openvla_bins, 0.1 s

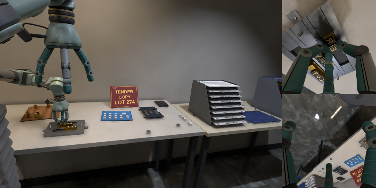R -209 -36 452, -6 96 29, -43 -29 86, 142, tips 0 -82 147, 71 41 147, -71 41 147. L -487 169 994, -9 92 38, -27 -39 88, 10, tips 0 25 149, 6 -4 145, -6 -4 145. Base. Camera 519, 6 -96 -29

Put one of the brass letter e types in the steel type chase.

128 128 128 128 128 128 255 128 128 128 128 128 128 128 128 128 128 128 128 128 128 128 0 128 128 128 128 128 128 128 128 128 128 128 128
